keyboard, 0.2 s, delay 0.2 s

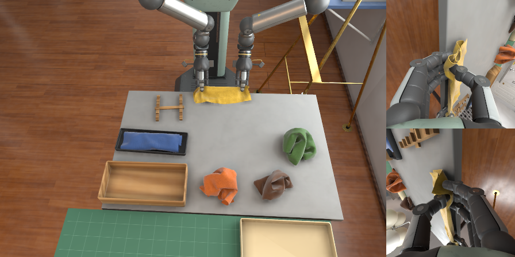R 5 1069 924, 0 74 -67, 4 67 74, 0, tips 0 -7 145, 23 -5 143, 0 9 150, -23 -1 145. L 200 1067 914, -6 74 -68, -5 -68 -73, 0, tips 0 6 142, 23 -5 144, 0 -12 147, -23 -7 145. Base. Camera 1870, -3 84 54, 100 4 0

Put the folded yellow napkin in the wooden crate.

R> w1 L> x1
